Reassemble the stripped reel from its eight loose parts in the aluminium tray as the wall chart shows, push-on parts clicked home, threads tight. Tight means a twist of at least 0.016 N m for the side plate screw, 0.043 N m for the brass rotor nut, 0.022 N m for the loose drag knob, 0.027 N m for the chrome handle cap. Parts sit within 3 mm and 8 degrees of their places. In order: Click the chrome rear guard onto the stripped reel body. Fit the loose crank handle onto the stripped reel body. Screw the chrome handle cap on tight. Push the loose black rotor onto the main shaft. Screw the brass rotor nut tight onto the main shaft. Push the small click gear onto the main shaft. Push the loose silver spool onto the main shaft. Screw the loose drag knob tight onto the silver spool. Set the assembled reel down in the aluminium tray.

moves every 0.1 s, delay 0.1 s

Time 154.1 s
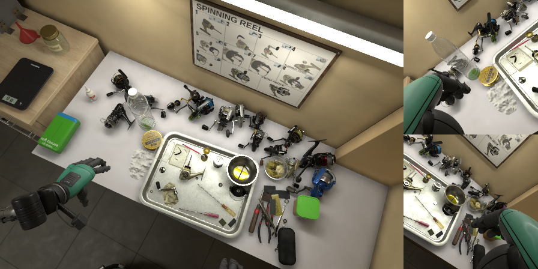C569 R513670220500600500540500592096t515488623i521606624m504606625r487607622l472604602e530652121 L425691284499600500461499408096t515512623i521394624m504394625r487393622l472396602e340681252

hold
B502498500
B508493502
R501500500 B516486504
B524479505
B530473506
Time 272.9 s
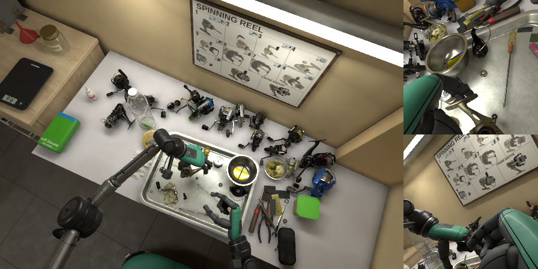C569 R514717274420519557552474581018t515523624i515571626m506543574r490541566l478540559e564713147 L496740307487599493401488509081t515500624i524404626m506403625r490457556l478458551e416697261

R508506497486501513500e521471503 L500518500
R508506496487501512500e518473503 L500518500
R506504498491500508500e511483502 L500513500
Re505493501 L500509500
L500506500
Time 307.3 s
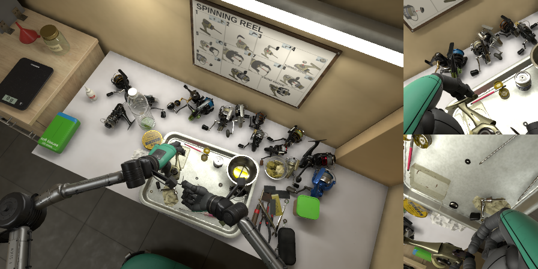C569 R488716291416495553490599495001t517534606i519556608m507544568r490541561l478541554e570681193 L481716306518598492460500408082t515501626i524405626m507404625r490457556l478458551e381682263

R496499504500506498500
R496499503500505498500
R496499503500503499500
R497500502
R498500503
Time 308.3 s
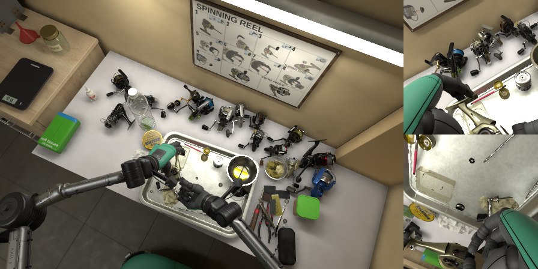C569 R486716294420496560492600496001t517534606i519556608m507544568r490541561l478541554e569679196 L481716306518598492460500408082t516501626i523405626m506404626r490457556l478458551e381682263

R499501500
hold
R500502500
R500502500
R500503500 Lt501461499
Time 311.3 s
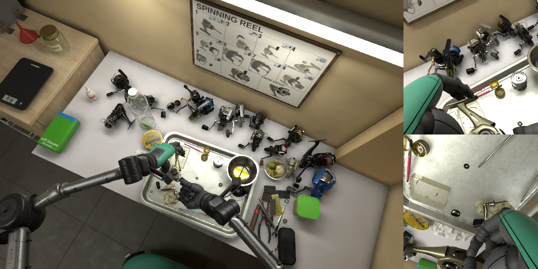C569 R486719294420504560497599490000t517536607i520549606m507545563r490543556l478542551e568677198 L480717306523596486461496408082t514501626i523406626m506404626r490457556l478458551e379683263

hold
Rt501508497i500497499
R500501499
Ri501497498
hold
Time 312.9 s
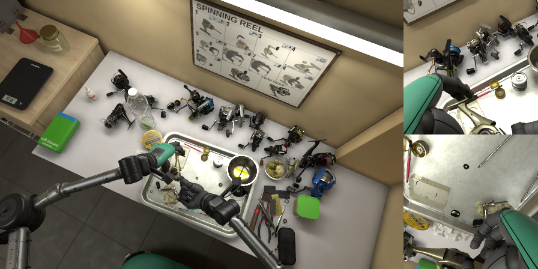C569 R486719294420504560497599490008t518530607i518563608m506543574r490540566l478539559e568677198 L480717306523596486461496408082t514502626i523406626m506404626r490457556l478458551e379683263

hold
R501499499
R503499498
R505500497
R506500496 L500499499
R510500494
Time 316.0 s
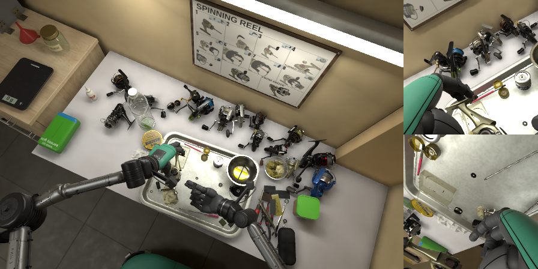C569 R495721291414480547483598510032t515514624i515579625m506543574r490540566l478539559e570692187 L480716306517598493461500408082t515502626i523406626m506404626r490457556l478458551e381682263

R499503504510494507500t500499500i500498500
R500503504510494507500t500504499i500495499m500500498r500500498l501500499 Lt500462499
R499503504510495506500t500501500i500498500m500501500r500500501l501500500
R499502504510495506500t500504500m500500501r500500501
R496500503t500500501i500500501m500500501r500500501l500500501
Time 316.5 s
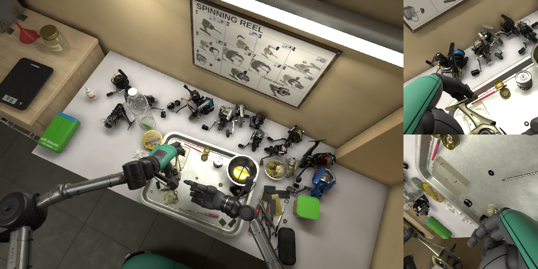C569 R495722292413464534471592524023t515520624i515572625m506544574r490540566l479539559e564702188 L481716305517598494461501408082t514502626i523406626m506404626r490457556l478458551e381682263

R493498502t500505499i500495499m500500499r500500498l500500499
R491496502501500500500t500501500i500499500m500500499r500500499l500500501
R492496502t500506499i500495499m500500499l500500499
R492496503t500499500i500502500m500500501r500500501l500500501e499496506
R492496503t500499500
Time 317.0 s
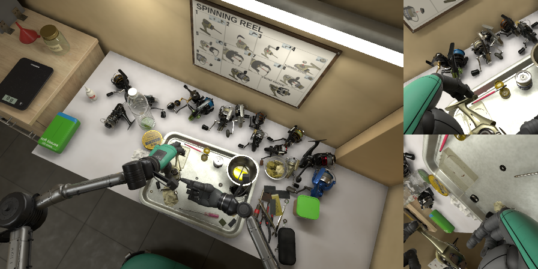C569 R492721293413462532469591526017t515524624i516569625m506543573r490540565l479539559e562703190 L481716305517598494461501408082t514502626i523406626m506404626r490457556l478458551e381682263

R492495503i499502501
R492496502
hold
hold
hold
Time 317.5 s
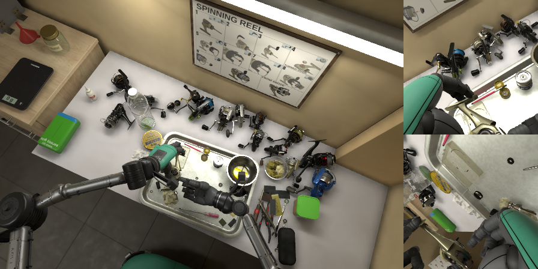C569 R489719295413462532469591526020t515522624i515572626m506544574r490540566l479539560e562702192 L481716305517598494461501408082t514502626i523406626m506404626r490457556l478458551e381682263

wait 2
R499500499
R498500498t500502500i500495499
R498500498t500505500i500493499
Ri500494500
Rt500504500i500496500
Rt500503500i501496500
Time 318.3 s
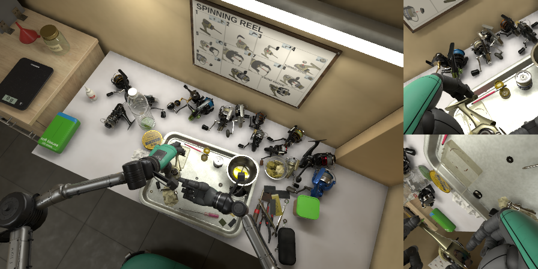C569 R488719294413462532469591526013t515526624i515566625m506544574r490540566l479539560e562702192 L481716305517598494461501408082t514502626i523406626m506404626r490457556l478458551e381682263

Rt500503500i501495500
Rt499504500i500495500
Rt500504500i500495500
Rt500501500i499500500
Rt501506498i501492497m500500499r500500499l500500499
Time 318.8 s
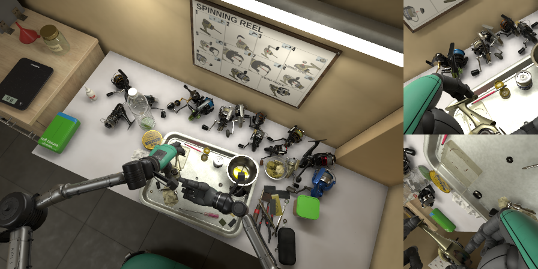C569 R488719294413462532469591526007t515530624i515561626m506544574r490540566l479539560e562702192 L481716305517598493461501408082t514502626i523406626m506404626r490457556l478458551e381682263

Rt501517495i503482493m500500497r500500497l500500497
Rt503527489i505473487l501500497
Rt503529488i506472486m500500497r500500497l501501497
Ri505473487m500500497r500500497l501501498
Rt502512495i503484493m500500497l501500498
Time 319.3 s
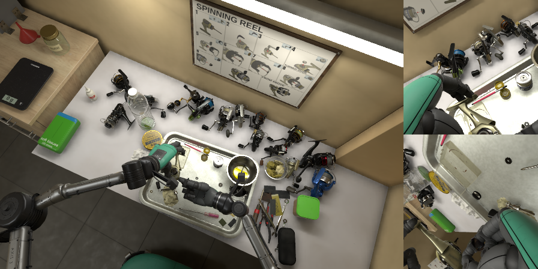C569 R488720294413462532469592526000t515543620i517550622m506544570r490540562l479540556e562702191 L481716306517598493461501408082t513502625i523406626m506404626r490457556l478458551e381682263

Rt502508497i502488495m500500497r500500497l500500498
Rt500494504i498510503m500500505r500500505l500499504
Rt501497504
Rm500500505 Lt505463499m500521498
Rt500503501 L501501498501500500500
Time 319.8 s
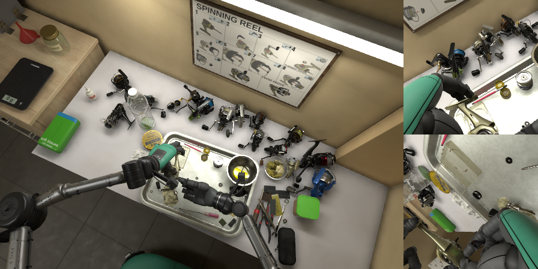C569 R488719294413462532469591526000t515539625i516558625m506544574r490540566l479539559e562702191 L480716306516598493461500408082t511502625i523406626m506404626r490457556l478458551e381682263

Rt501506498i501497499
Rt502517493i503485495m500500497r500501498l500500498 L501500498t507463500
Rt504526487i505475489r500500497
Rt503523489m500500497r500500497l501500497
Rt501513494i502486494m500500497r500500497l501501497
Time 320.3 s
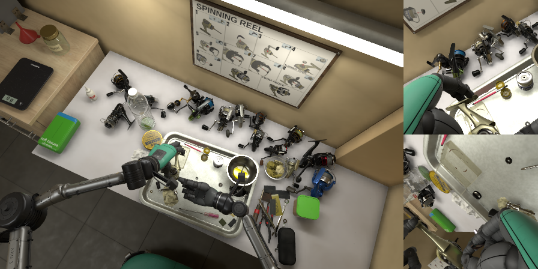C569 R489720294413462532469592526000t515546623i516554624m506544571r490540563l479539557e562702191 L480716306516598494460501408082t513502625i523406626m506404626r490457556l478458551e381682263

Rt500495502i500504502m500500503r500500503l500500502 Lt507462500
Rt500496501i500502502
hold
Ri500499501
Ri500497500
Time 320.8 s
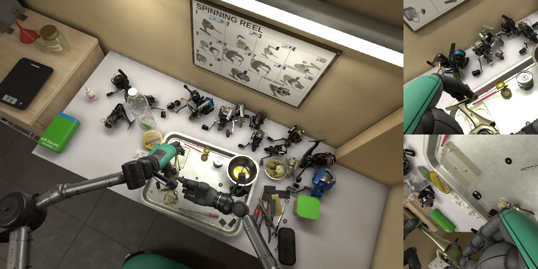C569 R489720294413462532470592526000t515541624i516555626m506544574r490540566l479539559e562702191 L480716306516598494460501408082t513502625i523406626m506404626r490457556l478458551e381682263

hold
Rt501508497i502491497m500500499r500500499
Rt503519492i504481491m500500497r500500497l501500498
R498498500t503526487i505475486r500500498 Lt508462500i498521501
R503498497t503519491i504482490
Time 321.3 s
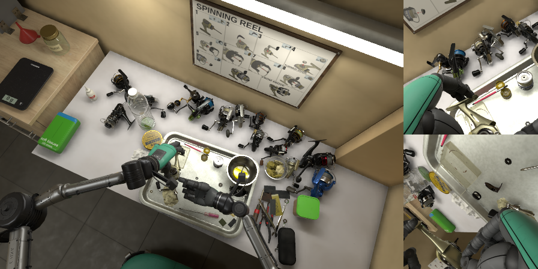C569 R489720294413462532470592526000t515543623i517551625m506544572r490540564l479539558e562702191 L480716306516598494460501408082t514502625i523406626m506404626r490457556l478458551e381682263

R511497493t501503497i501497497m500500501r500500501l500500501
R518497489t501489501i499510501m500500503r500500502
R523497487t500485502i499511502m500500502l500500502 Lt501462499
R525497486t500488502i499510502m500500502
R527496485 Lt498462499i499522500
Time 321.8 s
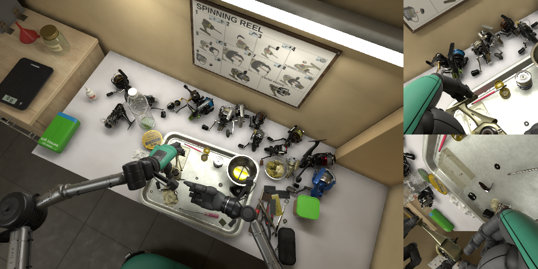C569 R498718289413462532470592527007t515531624i516563626m506544574r490540566l479539559e566701185 L481716305517598494460501408081t520502626i523406626m506405626r490457556l478458551e381682263

R527496485t500499500 Lt497463499
R526496485
R519496490t500501500 Lt497462499
hold
hold
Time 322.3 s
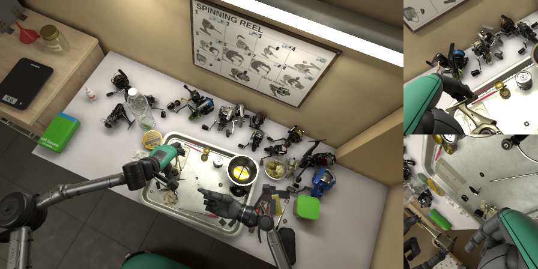C569 R508716283413462532470591527008t515531624i516564626m506544575r490540566l479539559e570699178 L481716305517598494460501408082t516502626i523406626m506405626r490457556l478458551e381682263

hold
hold
R507498496495502505500 L504504499500507501500
R514496493489504511500 L508509499500514502500t499462499i499521500
R518494492486506514500 L511512498499518503500
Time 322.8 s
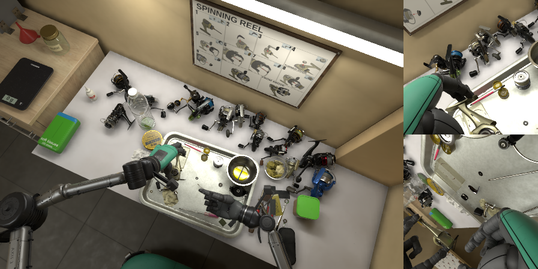C569 R511716282417459537464591521008t515531624i516564626m506544575r490540566l479539559e571699176 L482718305515599493452500412082t515502625i523406626m506405626r490457556l478458551e382683264

R518493492487506514500t500501500e502505483 L511511499499518503500
R518493492487506513500e501507482 L511511499500518502500
R518494491487506513500e500507481 L511512498500518502500
R518493492487506514500e501505482 L511512498500518502500
R518493492487506514500e500504482 L511511498500518502500
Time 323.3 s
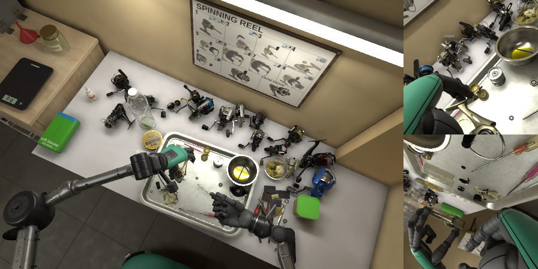C569 R520712279433451556445583506007t515532624i516564626m506544575r490540566l479539559e572701167 L488724304507599488427497432082t514502625i523407626m506405626r490457556l478458551e387684265

R517494492487505514500e500504483 L511512498499517502500
R517493492487506513500e500503482 L511511498499517502500
R517494491487506513500e500502482 L511512498500518503500
R518492492487506514500e500501482 L511511498500518503500
R518492492488506514500e500500483 L511511497500518502500
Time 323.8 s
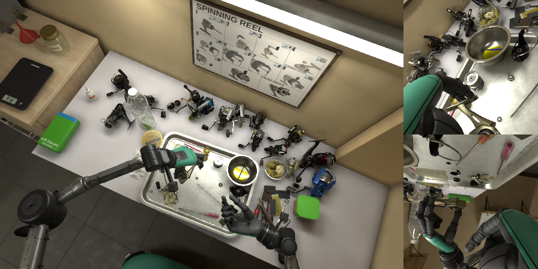C569 R530709275451453573427568495007t515532624i516564626m506544575r490540566l479539559e572702158 L493731303498599486410493457082t514502625i523407626m506405626r490457556l478458551e395686266

R518493492488506514500e500500483 L511513497500518502500
R517493492487506513500e500498483 L511512498500518502500
R516493493488505512500e500498485 L511511498500518503500
R510495495492503508500e500499491 L511511497500518503500t502462499
Re500500496 L511512497500518503500
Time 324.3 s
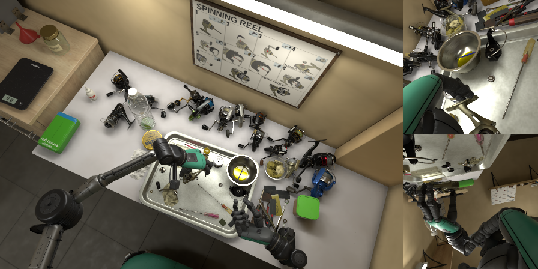C569 R538706272467460586414550490007t515532624i516564626m506544575r490540566l479539559e572701150 L498737302490599487401488487082t514502625i523407626m506405626r490457556l478458551e407688266

L510512498499518502500
L509512498500516502500
L506512498500511502500
L504512499
L501513500
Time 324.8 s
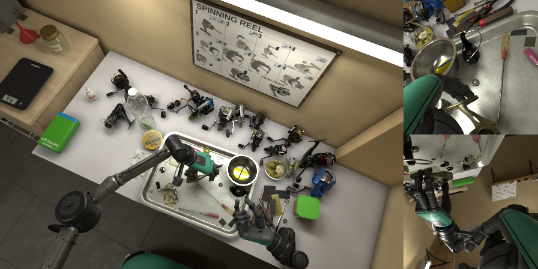C569 R538706272467460586414549490007t515532624i516564626m506544575r490540566l479539559e572701150 L502743302484598489402485510082t514502625i523407626m506405626r490457556l478458551e418688264

R500499500 L500513500
L500510500
L500506500t503462499
L500504500
L500504500
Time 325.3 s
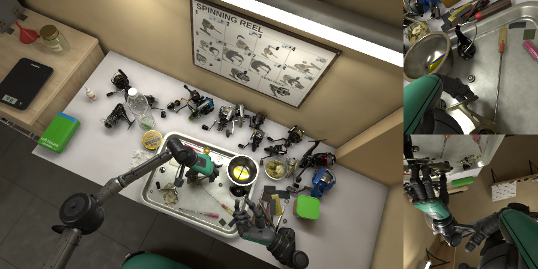C569 R538706272467460586414549490007t515532624i516564626m506544575r490540566l479539559e572701150 L502748302484598490402485510082t515502625i523407626m506405626r490457556l478458551e419690263

hold
L500501499
hold
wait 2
Lt501481502i500510501m500510500
Lt501500500i500501500m500501500
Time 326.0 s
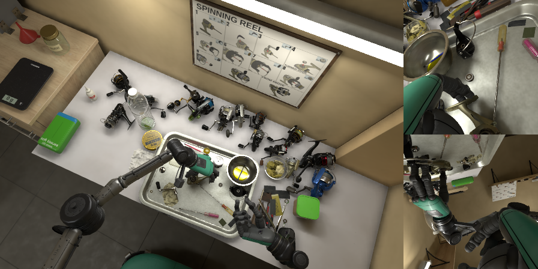C569 R538706272467460586414549490007t515532624i516564626m506544575r490540566l479539559e572701150 L502749302484598490402485510082t515503625i523406626m506405626r490457556l478458551e419691263

Lt500501500i500499500m500499500
Lt499501500i500498500m500498500
Lt499501500i500498500m500498500
Lt500501500i500498500m500497500
L500500500t500504499i500495500m500493500r500502503l501502502
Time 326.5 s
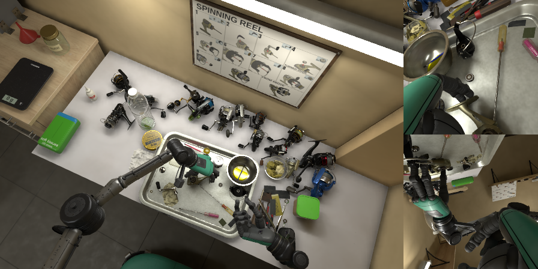C569 R538706272467460586414549490007t515532624i516564626m506544575r490540566l479539559e572701150 L502749302484598490402485510089t515506625i523403626m506402626r490457556l478458551e419691263

Li500494499m500493499r500503504l500501503
Lt500504499i500494499r500502506l501502506
Lr500500504l500501504
Lr500500503
Lt500501500r500500502l500500502
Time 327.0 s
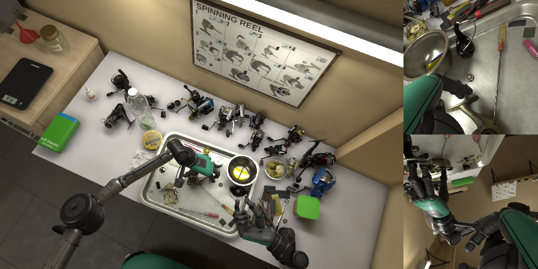C569 R538706272467460586414549490007t515532624i516564626m506544575r490540566l479539559e572701150 L502749302484598490402485510096t515511624i523397625m506395625r490460563l478460557e420691263

L499500500r500500502
Lr500500502
L500497500r500500502l500500501
L502489501
L503482501
L503478501
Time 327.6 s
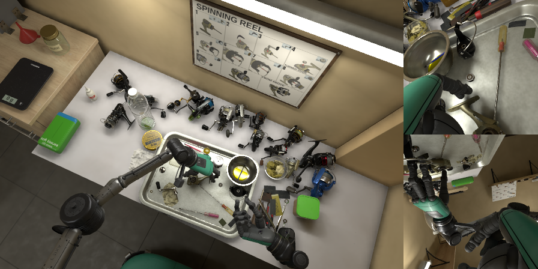C569 R538706272467460586414549490007t515532624i516564626m506544575r490540566l479539559e572701150 L502747302484598490402485510096t515511623i523397625m506395625r490460566l478460559e420689263

L502476501l501501501
L501474501e498486504
L501471501
L501469500
L500475500
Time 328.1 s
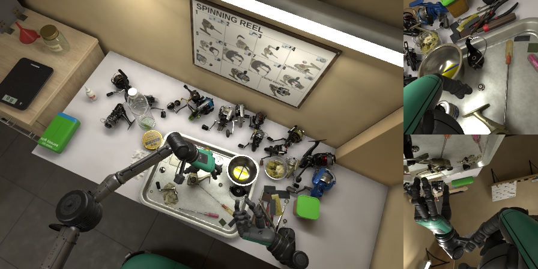C569 R538706272467460586414549490007t515532624i516564626m506544575r490540566l479539559e572701150 L503734303484598490402485509096t515511623i523397625m506395625r490460566l479461560e419683265

L500487500
hold
hold
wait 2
Li499498499m500507500
Lt500501500i496498499m499526495
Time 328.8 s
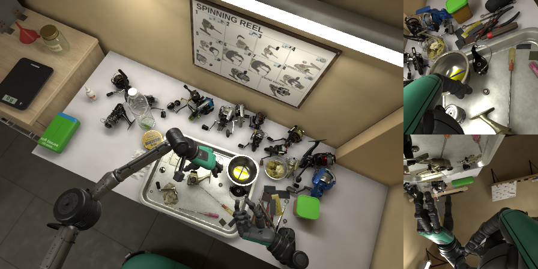C569 R538706272467460586414549490007t515532624i516564626m506544575r490540566l479539559e572701150 L503729303484598490402485509096t515511623i523397625m506395625r490460566l479461560e419682265

Li494497499m499550476
Li493496498m500551455
Lm501532460
Lm501511478
Lm501502493
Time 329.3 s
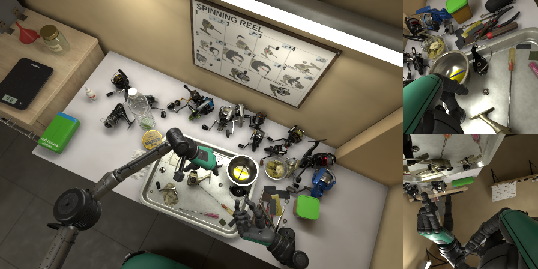C569 R538706272467460586414549490007t515532624i516564626m506544575r490540566l479539559e572701150 L503730303484598490402485509072t515512623i515394624m506455582r490460566l479461560e419682265

Lm500501494
hold
Ri499501500
Rt500493502i499509502
Rt500479503i499524502
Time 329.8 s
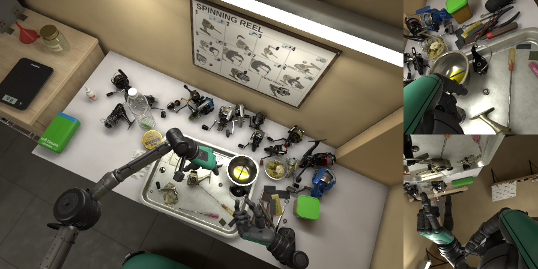C569 R538706272467460586414549490007t515532624i515565626m506544575r490540566l479539559e572701150 L503730303484598490402485509071t515512623i515394624m506457574r490460566l479461560e419682265

Rt500465501i499536498
Rt501464497i501533495
Ri501520495
Rt500488497
hold
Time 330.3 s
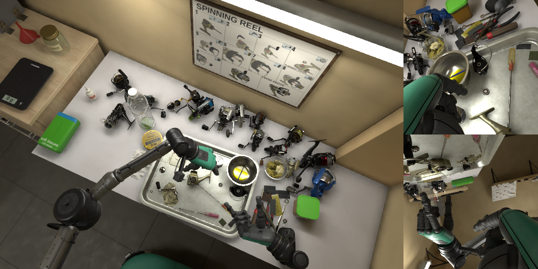C569 R538706272467460586414549490069t515491624i515606623m506544575r490540566l479539559e572701150 L503730303484598490402485509071t515512623i515394624m506457574r490460566l479461560e419682265

hold
Ri500499500
Rt500502501i500491503 L499499500500499500500t500494501i500508502
Rt500507501i500485502 L498499499502494501500t500488501i500514502
Rt500512501i500482496 L496500499505488502500t500485501i500516501
Rt500514501 L494501498507484503500t500488500i500512500
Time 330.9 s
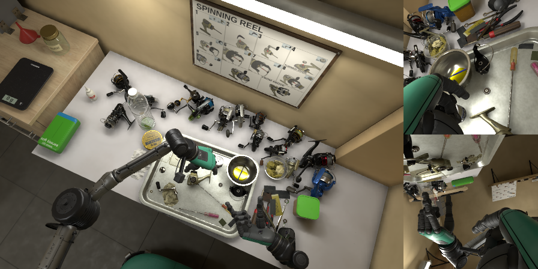C569 R538706272467460586414549490059t515493624i515591625m506544575r490540566l479539559e572701150 L503729302483598491401483501053t515501624i515408626m506457574r490460566l479461560e416682266

Ri500490487 L494501498507483503500t500488500i500511500
Ri501489486 L494500498506483503500t500487500i500512500
Rt500501497i501489489 L495500498506483504500t500487500i500512500
Rt500504493i501490495 L495500498506483504500t500489500i500512500e491492502
Rt501510485i501490499 L494501498507483504500t500491500i500512500
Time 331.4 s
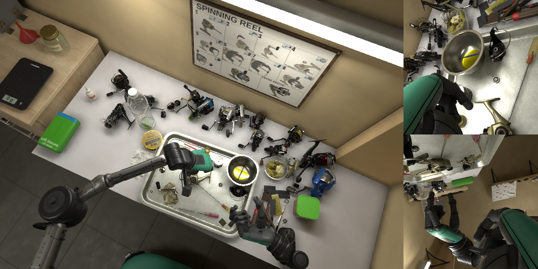C569 R538706272467460586414549490038t515506623i516573608m506544575r490540566l479539559e572701150 L499730302479598497407479470026t515482624i515426625m506457574r490460566l479461560e409681267

Rt501511484i501495500 L494500498507483504500t500492500i500511500
Rt501510488i501495500 L494501498507483504500t500491500i500506500
Rt501509495i501496500 L495500498507483504500t500498499i500504499
Rt501510498i500497500 L495501498506483504500t501486496i502516495m500500498r500500498l500499498
Rt501509500i499500500 L495501498506483504500t500497500i500501500m500499500r500500501l500499500
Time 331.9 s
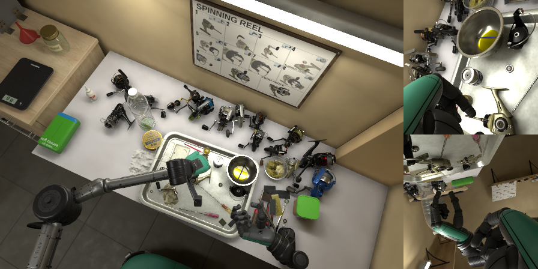C569 R538706272467460586414549490017t517522607i518565608m506544575r490540566l479539559e572701150 L496731301473596501421479442008t515471623i516440624m506457574r490460566l479461559e408678268

Rt500502499i500496499m500500499r500500499l500500499 L495502498507483504500t501491498i501507498m500500499r500500499l500500499
Rt500498500i500499500r499500500l500500501 L495501498507483504500t500505502i499492502m500500501r500500501l500501501
Rt500502500l500500501 L495501498507483504500t499503501
Rm500500501 L495501498506483504500i499494502m500500501
Rt501504500 L495501498506483504500e511496499
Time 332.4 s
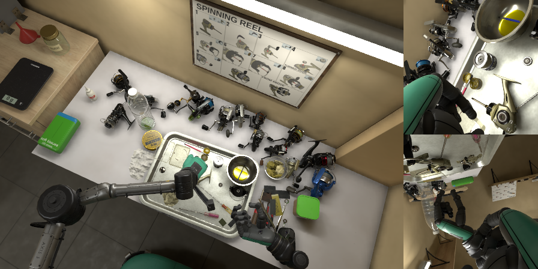C569 R538706272467460586414549490011t517527607i518564607m507544574r489540566l479539560e572701150 L493731300466594503444482419008t515470624i516437625m506456574r490460566l478461559e411678267

Rt501504498i501496498m500500499r501500499l500500499 L494501498507483504500
Rt500501500i500501500m499500500r501500500 L494501499507483504500
L495501498506483504500
Rm500500501 L495501498506483504500
L495501498507484504500
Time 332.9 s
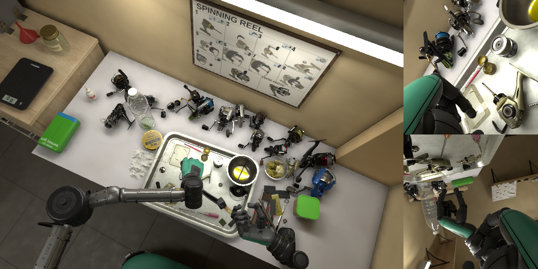C569 R538706272467460586414549490009t517530606i518564607m506544574r490540566l478539559e572701150 L491732299459591502471490405008t515470624i515437626m506456574r490460566l478461559e418677267

L494502499507484504500
L495503498506483504500
L496505498506483504500
L497509499504489503500
L498512500
